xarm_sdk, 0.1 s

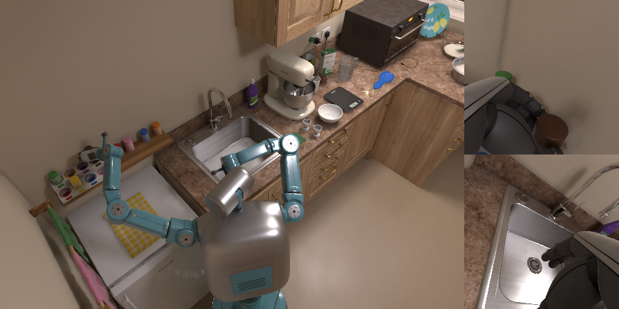R 410 3 1074, 0 0 -100, 100 0 0, 96, tips 15 -12 123, 21 106 124, 4 106 125. L 595 655 1213, 80 26 -54, 30 -95 0, 35, tips 15 -20 124, 21 -70 125, 4 -71 125. Base. Camera -638 98 2399, 65 -8 -75, -19 -98 -6
right.set_servo_cartesian([409.6, 2.7, 1073.6, -180.0, 0.0, 90.0])
right.set_gripper_position(850)
right.move_thumb(15.0, -12.0, 123.1)
right.move_index(21.2, 105.6, 124.3)
right.move_middle(4.0, 106.3, 125.3)
left.set_servo_cartesian([594.5, 654.6, 1212.5, 180.0, -57.4, 17.8])
left.set_gripper_position(313)
left.move_thumb(15.1, -20.4, 124.2)
left.move_index(21.3, -70.4, 125.1)
left.move_middle(4.2, -71.0, 125.2)
base.move(0.0, 0.0, 0.0)

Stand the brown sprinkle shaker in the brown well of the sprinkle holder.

right.set_servo_cartesian([409.6, 2.7, 1073.5, -180.0, -0.1, 90.0])
left.set_servo_cartesian([594.4, 653.6, 1212.8, 180.0, -57.4, 17.8])
left.set_gripper_position(180)
left.move_thumb(16.2, -33.6, 121.3)
left.move_index(20.9, -61.5, 123.1)
left.move_middle(4.4, -67.6, 124.0)
base.move(0.0, -0.1, 0.0)
